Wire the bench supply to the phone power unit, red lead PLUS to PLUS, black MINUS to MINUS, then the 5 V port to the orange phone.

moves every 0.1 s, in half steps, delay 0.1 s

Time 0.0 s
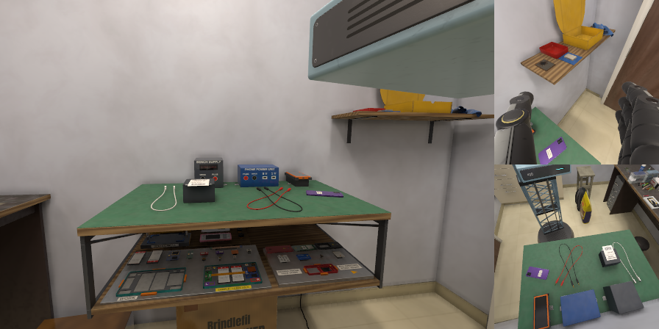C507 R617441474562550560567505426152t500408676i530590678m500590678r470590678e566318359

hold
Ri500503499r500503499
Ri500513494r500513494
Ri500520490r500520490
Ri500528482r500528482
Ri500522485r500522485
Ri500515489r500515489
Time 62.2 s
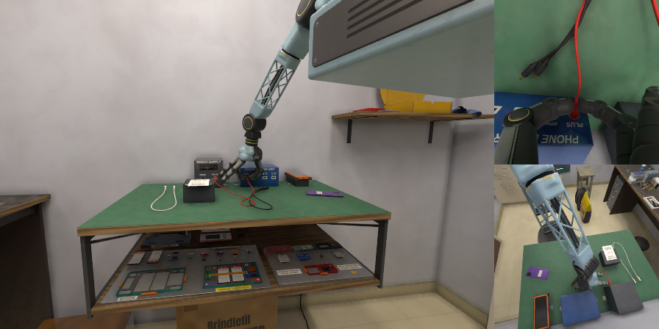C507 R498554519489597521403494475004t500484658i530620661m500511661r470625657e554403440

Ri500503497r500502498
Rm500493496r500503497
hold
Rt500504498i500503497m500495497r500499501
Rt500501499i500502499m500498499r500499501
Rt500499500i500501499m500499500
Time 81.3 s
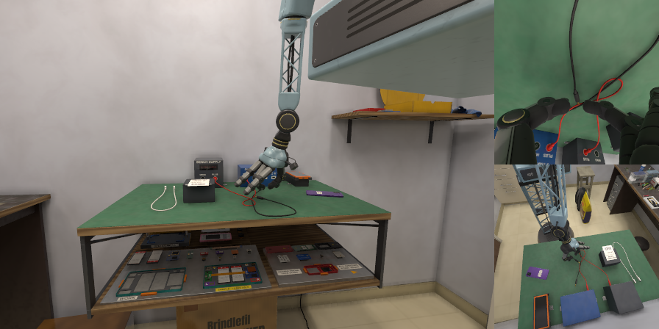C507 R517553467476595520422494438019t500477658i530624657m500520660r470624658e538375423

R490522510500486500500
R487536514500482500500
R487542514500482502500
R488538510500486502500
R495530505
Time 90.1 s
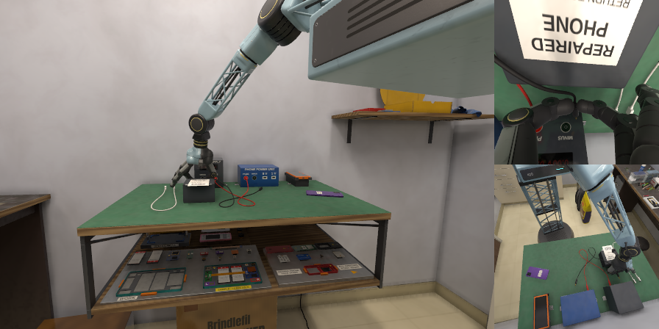C507 R443555499488596526402493480003t500483658i530610668m500510661r470610668e523413431

hold
hold
R505498507500506500500
R509494514500510500500
R513490523500514502500
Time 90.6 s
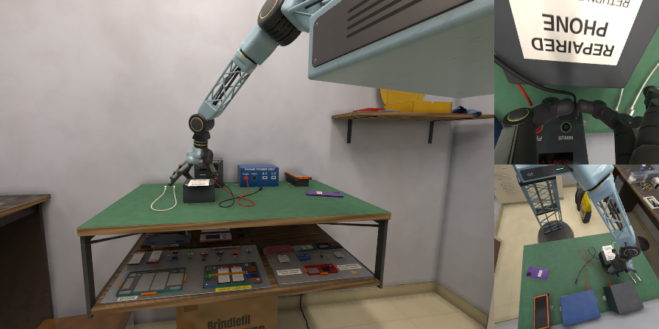C507 R443555500488596526402493482003t500483658i530618662m500510661r470617663e523413431

R516490528497516503500
R511496525497512503500
R502504519500506502500
R497508512
R497506514
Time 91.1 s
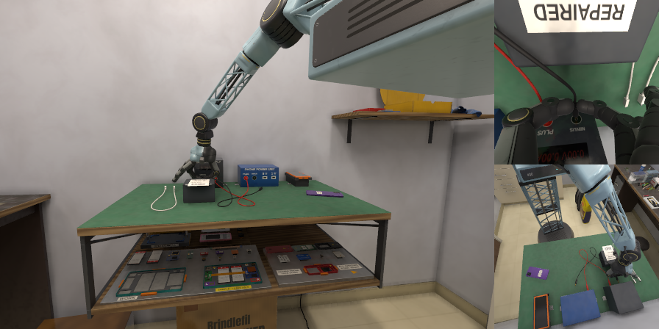C507 R446554506489596526401491492003t500483658i530618662m500510661r470618663e524415432

R499502514
R499500514
R499498512
R500498510
hold
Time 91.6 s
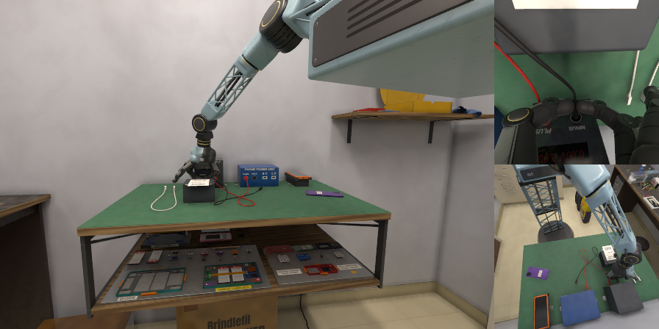C507 R445554509489596526401491492003t500484658i530618662m500510661r470618663e524418433

hold
hold
Rt500503498i500504496m500495497r500505496
Rt500501499i500502499m500498499r500502498
Rt500499500i500500501m500501500r500499501
hold
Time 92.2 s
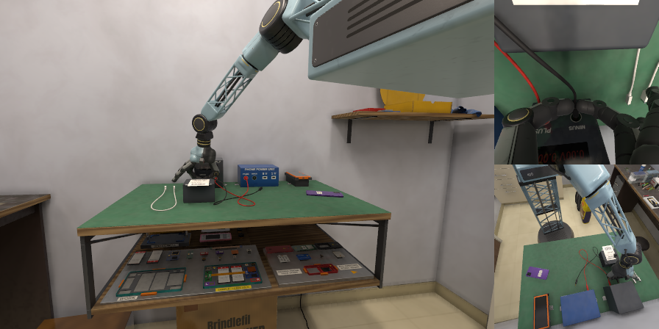C507 R445555509489596526401491492003t500483657i530621660m500510661r470620661e524418433

Rt500499500i500497502m500501500r500498502
Rt500498500m500501500
Rt500496500m500503500
Rt500495500i500502498m500507499r500502498
Rt500497500i500505496m500509499r500504496
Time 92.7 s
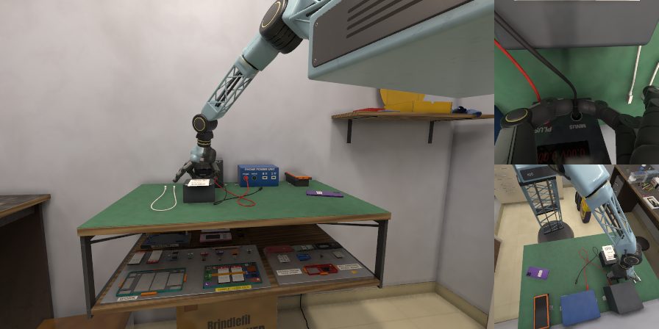C507 R445554509489596526401491492009t500481658i530617663m500513661r470618663e524418433

Rt500499500i500506496m500505499r500505496
Rt500501500i500505496r500505496
R500502498505496497500m500499500
R500506498510494492500i500501499
R499508496510494492500i500501499r500501499
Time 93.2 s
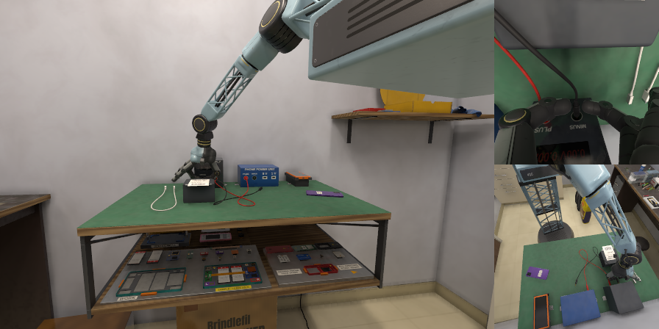C507 R445555510490595528401492490016t500479657i530624658m500519660r470624658e524418433

R498508498508496493500
R504506501
hold
hold
R500500500500498500500
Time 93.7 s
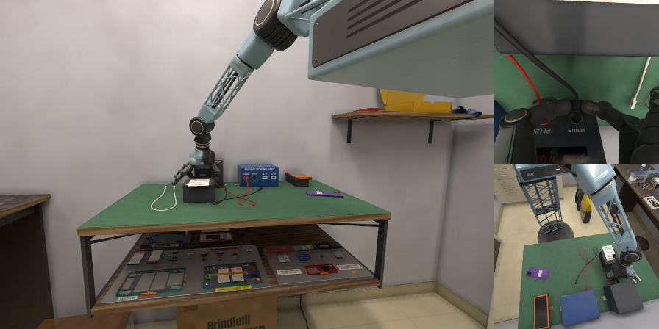C507 R445556509493594532401497488015t500480657i530624657m500518660r470624657e520417430

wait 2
Rt500501500m500499500
Rt500504500m500496500
hold
Rt500504500m500496500
Rt500504500m500496500
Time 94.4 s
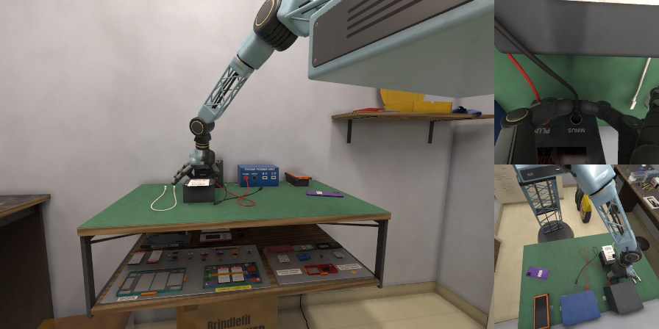C507 R445556509493594532401497487009t500483657i530624657m500515660r470624657e520417430

Rm500496500
Rt500500499m500497499
Rt500504496i500495505m500490494r500495504
Rt500509494i500493506m500484489r500493506
Rt500511493i500493506m500482488r500492506
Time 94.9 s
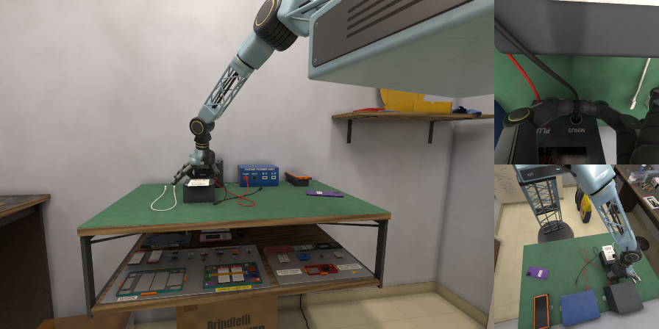C507 R445556509493594532401497487004t500484657i530623659m500512659r470622659e520417430

R500498500t500512494i500492506m500481489r500492506
Ri500492506m500481489r500492506
Rt500512494i500492506r500492505
Rt500509496i500492505m500485492r500492505
Rt500507497i500492505m500489495r500492505
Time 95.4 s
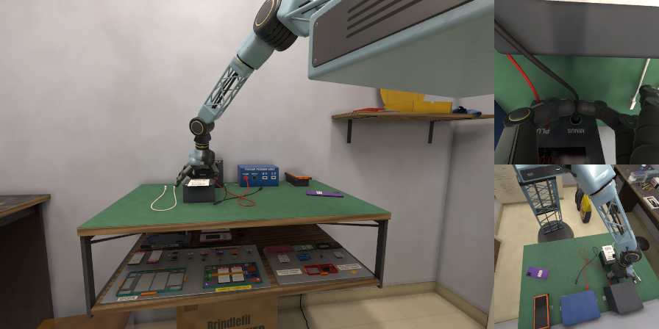C507 R445556509493594532401497487001t500486656i530612667m500510658r470611667e520417430

Ri500492505r500492505
R501498504t500509496i500492504m500486492r500492505
R500498510t500511494m500483490r500491504
R499498514t500512493m500480488r500493503
R498496518t500514492i500496502m500478486r500495502
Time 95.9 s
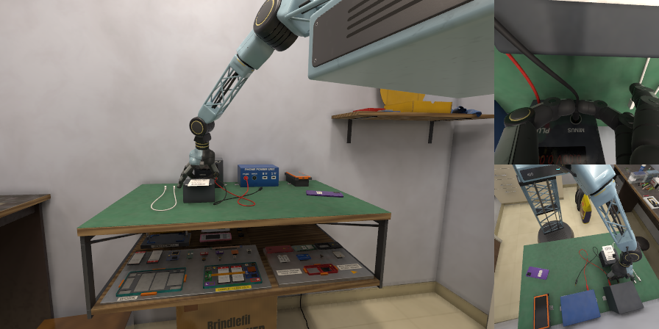C507 R445556509493595532401497487001t500486657i530599674m500511659r470598675e520418430

R498496520t500515491i500496502m500476484
R499494522t500516491m500475483
R499492522
R499490524
hold
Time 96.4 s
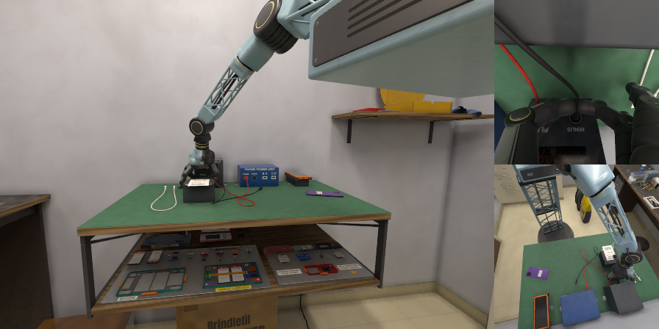C507 R445556511493595532401497487001t500487657i530595676m500510659r470595676e520419431

R497490524
R498490526
hold
R501490525
R500492518
R499494512
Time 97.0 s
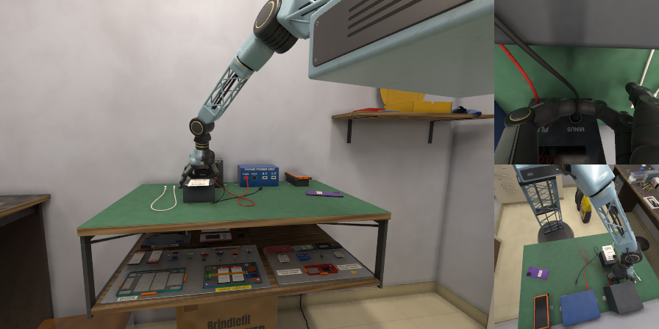C507 R445556511493594532401497487001t500487656i530595676m500510659r470595676e520419431

R501496504
R502498500
R502498498
hold
hold
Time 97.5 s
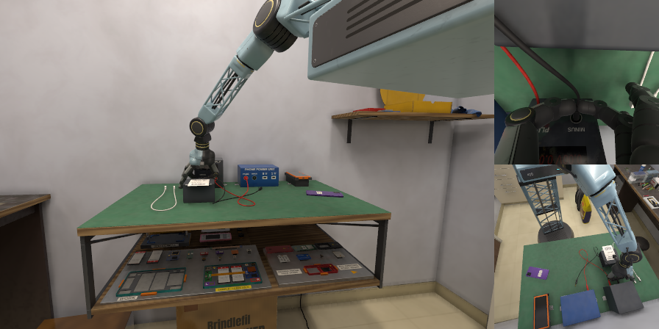C507 R445556511493594532401497487000t500487657i530595676m500511659r470595676e519418430

hold
Rt500510493i500506497m500481487r500507497
R502498500t500500498i500517491m500496496r500520489
Rt500491501i500521488m500508500r500522487
Rt500490502i500518488m500510501r500522484
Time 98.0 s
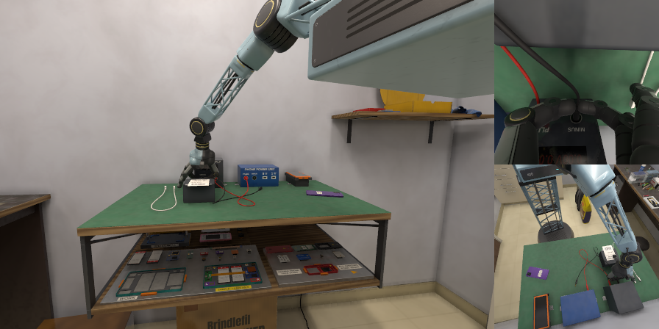C507 R445556510493594532401497487004t500485657i530610669m500512659r470611668e520418430

Rt500490502i500511492m500510502r500514489
Rt500495501m500506501
Ri500505496m500502500
Ri500505496
Ri500505496m500499500
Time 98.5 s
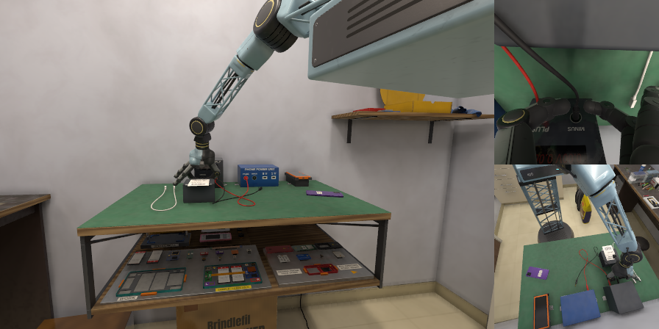C507 R445556510493594532401497487020t500477657i530620661m500521660r470624657e520418430

R502500500i500504496
R502490498i500503497
R503476497e510480502
R503456495e514464501
R506444491500502502500
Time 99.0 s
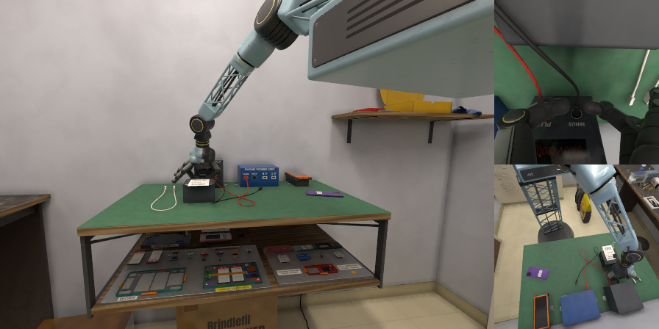C507 R446552510493594532401497487020t500477658i530624657m500521660r470624657e521414430

R520432482499502504500t500501500
R543432472499504504500
R571446474499506504500
R594468481497506503500
R606490490496506501500
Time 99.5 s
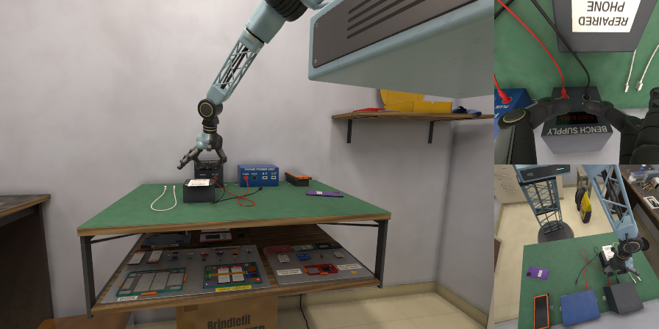C507 R459538504490594532401493491019t500478658i530624657m500521660r470624657e530392428

R613500498496508499500
R613504498498508500500e554464507
R611506497498508500500
R613510498498508500500
R609518497498508500500
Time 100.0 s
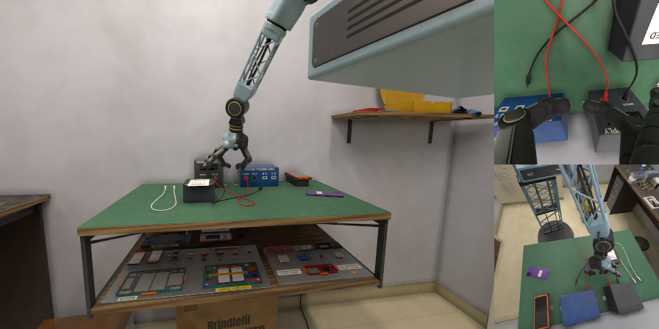C507 R488538503492595532400492498019t500478658i530624657m500521660r470624657e543382429

R604532494498510498500
R594546491498510498500
R573546491498508500500
R553536493500506500500
R533522497500504500500
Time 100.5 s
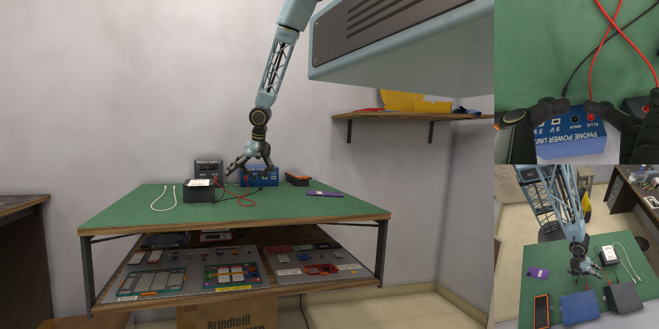C507 R508547501494595531400492504019t500478658i530624657m500521660r470624657e545382430

R519514496500504498500
hold
hold
hold
hold
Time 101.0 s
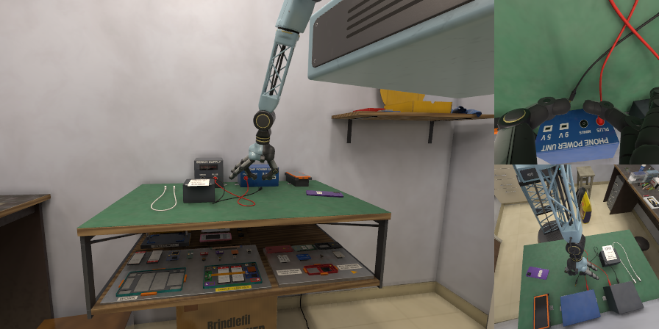C507 R512550501496595531400493507019t500478658i530624657m500521660r470624657e543383429

R502514511500502500500
R502530521500506500500
R502548529500508500500
R501554533500508500500
R501550523500506500500
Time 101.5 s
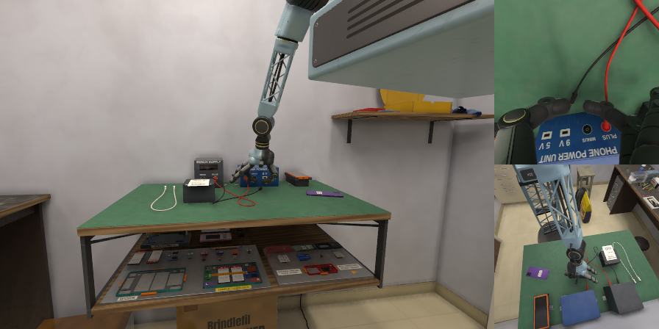C507 R513557505497595531401494511019t500478658i530624657m500521660r470624657e543389432

R499540512
R500526502
R500516500
R500508500
Rt500499500
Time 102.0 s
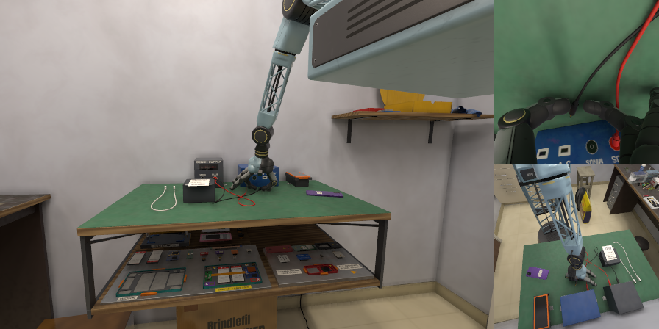C507 R513565508498595531401493513019t500478657i530624657m500521660r470624657e541398435

hold
R500504498
Rt500499501
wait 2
R501502496
R499500496
R499502496t500498502
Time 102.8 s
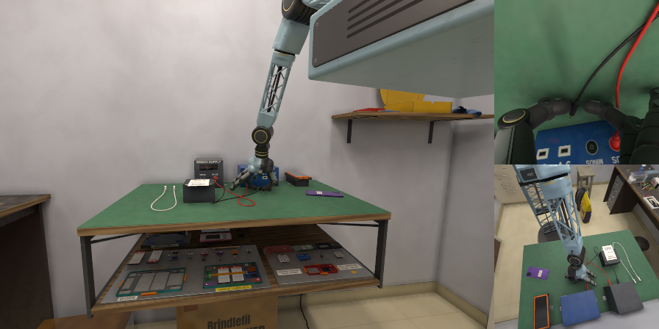C507 R513565508498595532401493513019t500478657i530624657m500521660r470624657e541398435

R500506498
R500506498
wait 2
Rt500503501m500497500
Rt500504501m500495500
Rm500495500
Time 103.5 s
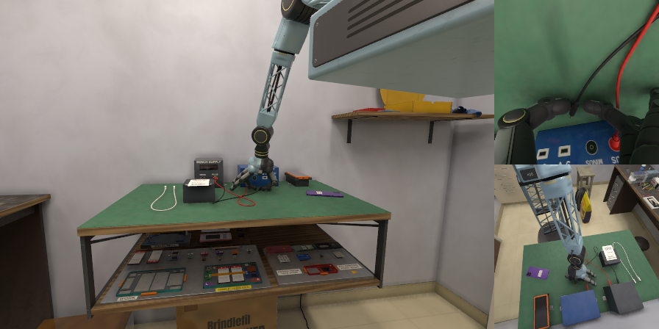C507 R513565507498595532401494513016t500479657i530624657m500518660r470624657e540398435

Rt500504500m500495500
Rm500495500
Rt500503500m500495500
Rt500503501m500495500
Rt500503501m500495500
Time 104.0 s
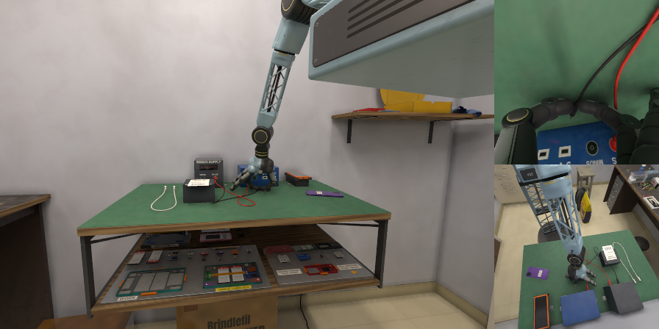C507 R513565507498595532401494513006t500483657i530624657m500512660r470624657e540398435

Rt500499500m500498499
Rt500502499i500496504m500495497r500496504
Rt500503499i500493506m500494497r500493506
Ri500493506m500494497
Ri500492506r500492506
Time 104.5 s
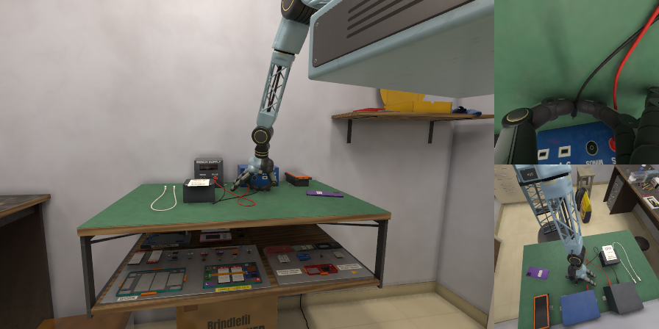C507 R513565507498595532401494513004t500483657i530620661m500511661r470619662e540398435

Ri500492506r500492506
Rr500492506
R500500500t500505498i500492506m500491495r500492505
R500492500500498500500t500508496m500487492r500493504
R504480499498492500500t500509496i500492506m500486492r500493504
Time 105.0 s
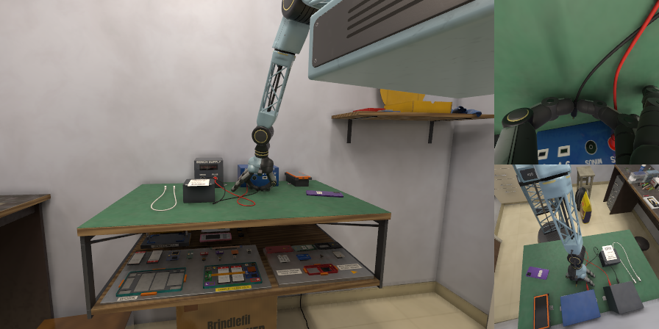C507 R512564507497595531401493513004t500483658i530616664m500510660r470608669e541398435

R506468499498482498500t500509495i500492505r500492504
R510464502498474500500i500492505m500487493r500492504
R510470502496466499500i500494504m500487492r500493504
R512478503496468499500t500509496i500493504r500494503
R509482504498474502500i500495502
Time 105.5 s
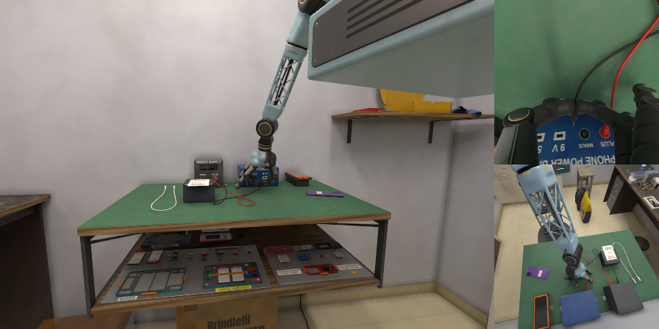C507 R514557507491596528401494489000t500485657i530604673m500507659r470597675e559393438

R504488501498484502500i500498501m500488493
R504492501498490502500i500497501e543506509
Rt500506497i500496502m500489494e527506506
R502500500500498500500t500503498i500496502m500493496r500499500
Ri500496502m500494497
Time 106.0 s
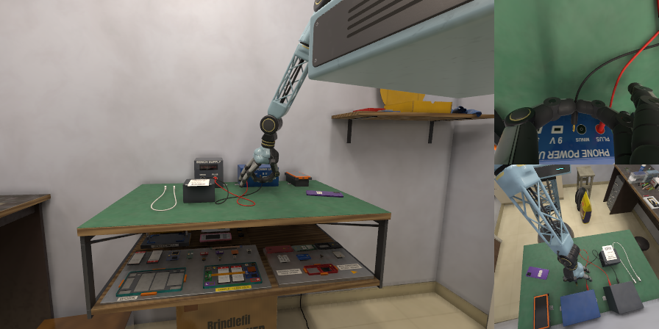C507 R515555508488596526402493481000t500486657i530598675m500508660r470594676e568394440

Ri500497501
hold
Ri500509496r500509496
Ri500509496
Ri500509495r500509496
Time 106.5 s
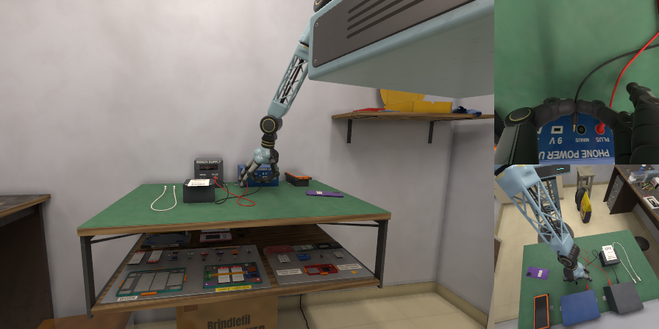C507 R515555508488596526402493481000t500486658i530600674m500508660r470598675e568394440

Ri500508495r500508495
Ri500508495r500508495
Ri500508495r500508495
Ri500508494r500508495
Ri500508494r500508494
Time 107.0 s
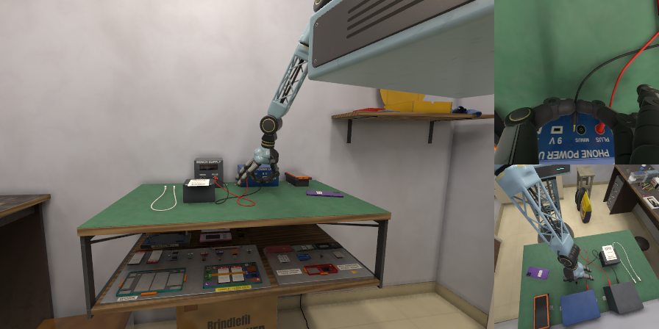C507 R515555507488596526402493481000t500486658i530612667m500508660r470611667e567394440

hold
hold
R495500505494500499500
R492500509486500497500
R491500514479500493500
